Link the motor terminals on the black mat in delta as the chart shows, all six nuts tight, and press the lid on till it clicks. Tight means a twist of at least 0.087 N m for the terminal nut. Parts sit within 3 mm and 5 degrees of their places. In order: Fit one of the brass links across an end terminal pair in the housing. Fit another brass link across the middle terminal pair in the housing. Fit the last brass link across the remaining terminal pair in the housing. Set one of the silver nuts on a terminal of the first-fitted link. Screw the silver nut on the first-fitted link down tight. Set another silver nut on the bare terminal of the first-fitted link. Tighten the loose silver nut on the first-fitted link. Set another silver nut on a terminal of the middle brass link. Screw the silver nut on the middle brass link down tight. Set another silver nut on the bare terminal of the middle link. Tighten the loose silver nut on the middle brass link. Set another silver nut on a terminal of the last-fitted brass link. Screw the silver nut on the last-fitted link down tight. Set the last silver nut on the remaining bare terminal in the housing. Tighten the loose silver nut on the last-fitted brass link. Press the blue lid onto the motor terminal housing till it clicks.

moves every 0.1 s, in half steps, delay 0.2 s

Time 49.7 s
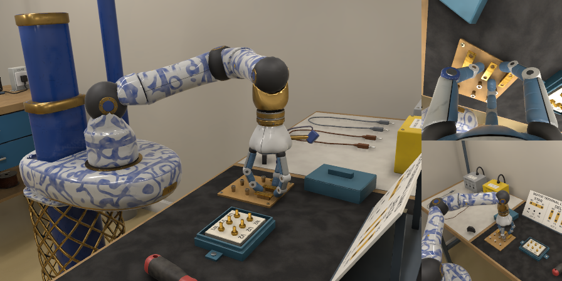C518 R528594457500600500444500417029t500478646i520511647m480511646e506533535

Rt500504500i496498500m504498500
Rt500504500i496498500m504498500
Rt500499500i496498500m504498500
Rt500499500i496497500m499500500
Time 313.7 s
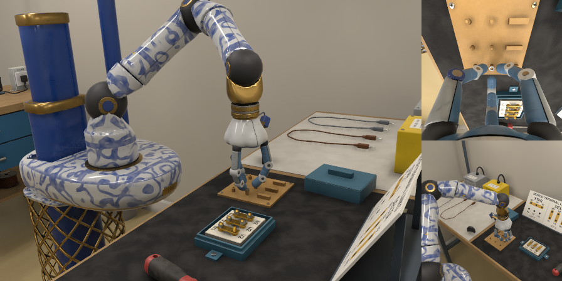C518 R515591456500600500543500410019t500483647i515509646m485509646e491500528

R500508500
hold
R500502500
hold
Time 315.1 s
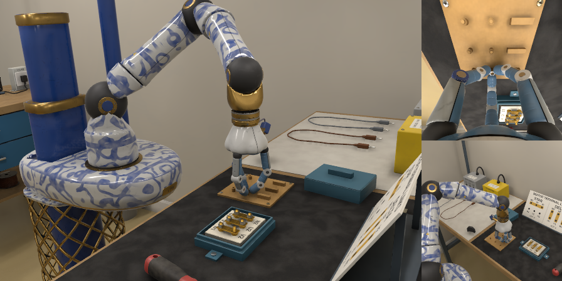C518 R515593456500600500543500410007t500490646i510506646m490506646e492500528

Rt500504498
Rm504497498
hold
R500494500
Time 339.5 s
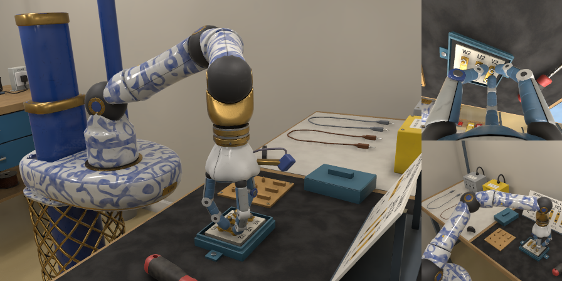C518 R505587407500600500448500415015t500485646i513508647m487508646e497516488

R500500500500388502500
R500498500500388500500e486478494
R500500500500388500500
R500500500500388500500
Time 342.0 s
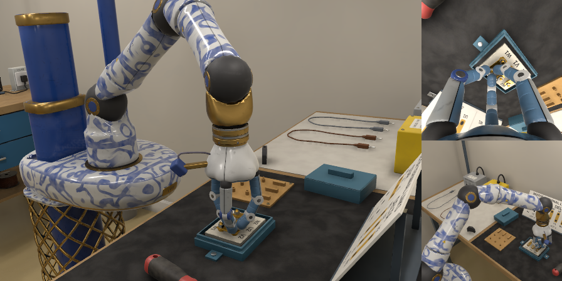C518 R505587407500600500531500595006t500489646i509505647m490505647e480498480

R500506498500516500500t500501500i498499499m501499499
R500508498500536500500t500502498i494497496m505497496
R500508500500566500500t500504497i491495494m508495494e520516508
R500508500500596500500i491495495m507495496e528520512
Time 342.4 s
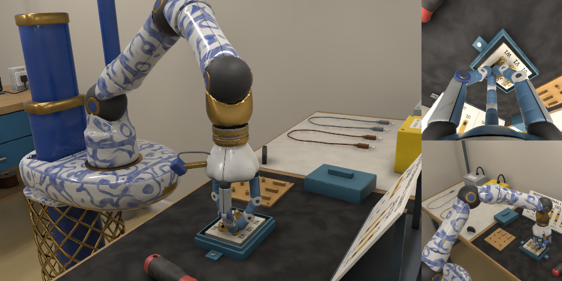C518 R505588407500600500542500591003t500491646i509505647m492505647e480499480

R502508500500610500500i493497497e528522512
R500508498500614500500i493497497m507496497e526522510
R500508498500614500500t500503499i491496496m507496496e524524510
R500508498500614500500i490496495m509495495e524524508
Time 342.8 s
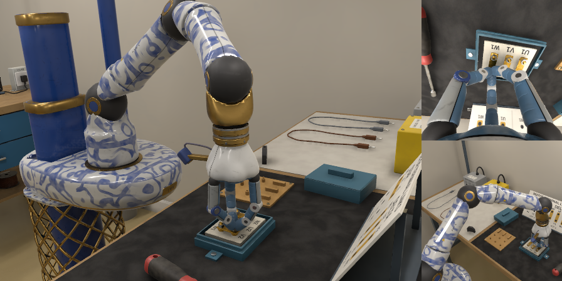C518 R505587407500600500592500540000t500494644i507502646m494503645e485502483

R498508500500614500500t500504498i489495494e524524508
R498510500500616500500e524526508
R498510500500614500500i490495494e524528506
R498510500502614500500e522528506
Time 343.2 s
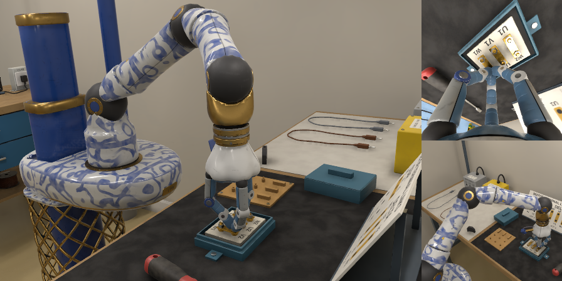C518 R506587407500600500592500461000t500494644i506503646m493503645e490507485

R498510500502614500500e520528506
R500510500500616500500e520528506
R500510500500614500500e520528506
R500510502500614500500e518526506
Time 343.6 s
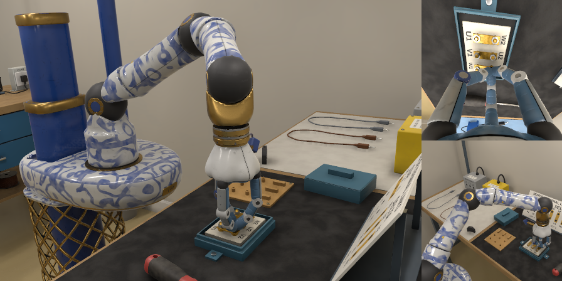C518 R505587407500600500535500406000t500494644i506503645m494502645e494512487

R500510502500614500500e518526506
R500510502500614500500e516526504
R500510502500616500500e516528504
R500510502502616500500e514528502
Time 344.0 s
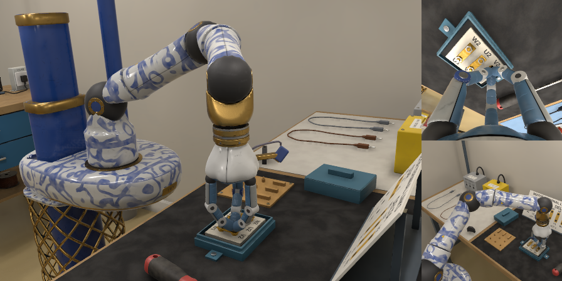C518 R505587407500600499456499410000t500494644i506503645m494502645e497516488

R502510502500614498500e514526502
R502510502500612498500e514528504
R502510502500614500500
R502510502502614500500
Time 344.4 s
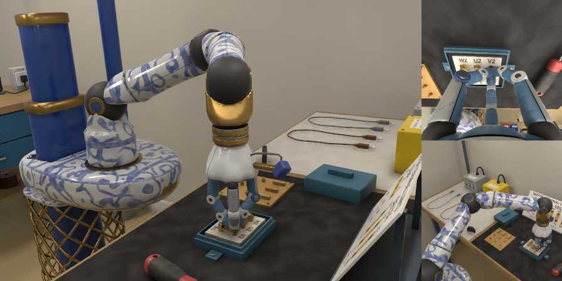C518 R505587407500600499408500461000t500494644i506503645m494502645e499520488

R502510500500614500500e510524500
R502510500500614500500e512530500
R502510500500614500500e510526500
R502510500500606500500e506518500
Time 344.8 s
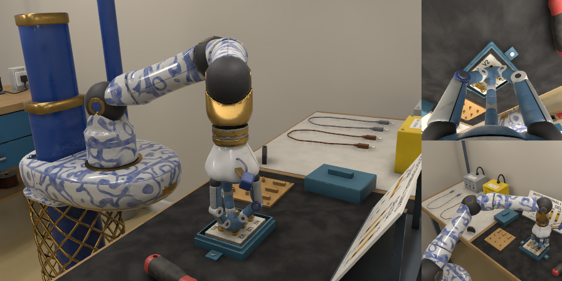C518 R505587407500600500413500550000t500494644i506503645m494502645e501525489

R502510500500570500500e504512500
Re504510500
hold
hold
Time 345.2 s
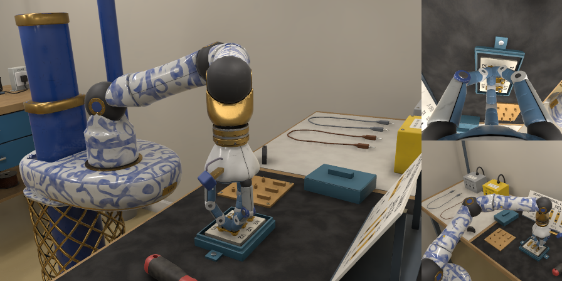C518 R505587407500600500448500585000t500494644i506503645m494502645e502527489

R502506500
R502504500t500501500i495497497m505498497
R502502500500490500500t500495501i502502499m498502499
R502500500500472500500t500491502i507505501m493505501
R502500500500438500500t500490503i508505502
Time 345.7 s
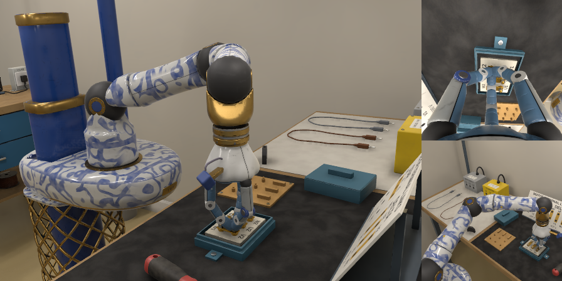C518 R505587407500600500446500584000t500494644i506503645m494503645e502527489

R500500500500406500500t500493502e496490498
R500500500500390500500t500498501
R500500498500388500500i501500500
R498498500500388500500e492480498
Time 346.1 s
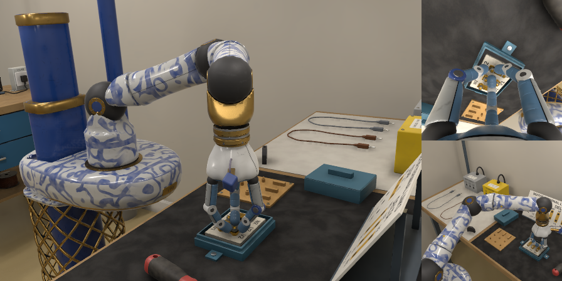C518 R506588407500600500408500540015t500484647i513508647m487508646e501525489

R498498500500386500500
R500500500500386502500
R500500498500386502500e490480496
R500500500500388500500
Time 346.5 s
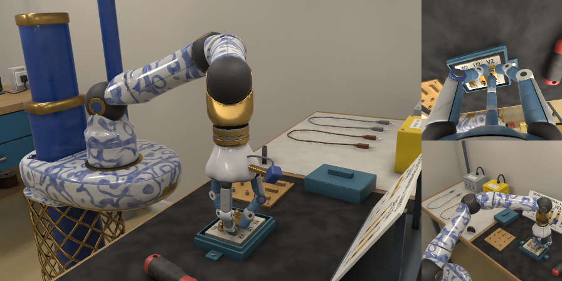C518 R505587407500600500408500461015t500484647i513507647m487508646e499520488

R500500500500388500500e490480498
R498498500500388500500
R500498500500388500500e486478496
R500500500500388500500
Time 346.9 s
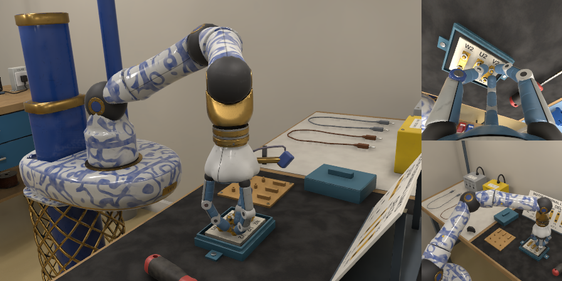C518 R505588407500600500465500406015t500484647i513507647m487508646e496515488

R500500500500386502500e486480494
R500500500500386502500
R500500500500388502500e484480494
R500498500500388500500
